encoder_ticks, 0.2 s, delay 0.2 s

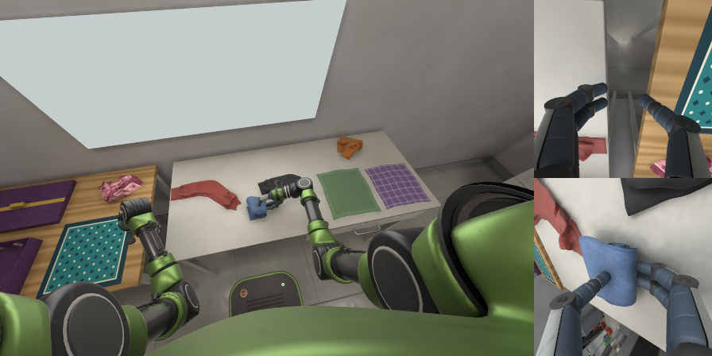R joints 6 6 72 77 -89 77, 494 -72 832, 4 60 -80, -6 -80 -60, 35, tips 0 -26 146, 12 26 146, -12 26 146. L joints 25 1 100 -36 -82 -118, 440 455 883, 0 0 -100, 3 100 0, 42, tips 0 30 145, 12 -29 147, -12 -29 147. Torso joints 708. Base. Head -11 57. Camera 102 -13 1701, 53 -10 -84, -19 -98 0
2116,2113,2862,2923,1035,2927,35,0,-26,146,12,26,146,-12,26,146,2328,2064,3185,1643,1112,710,42,0,30,145,12,-29,147,-12,-29,147,708,0,0,2048,1925,2697

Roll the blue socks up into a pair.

2114,2117,2844,2924,1040,2914,22,0,-18,146,12,19,146,-12,20,146,2328,2064,3185,1643,1112,710,42,0,30,145,12,-29,147,-12,-29,147,708,0,0,2048,1925,2697
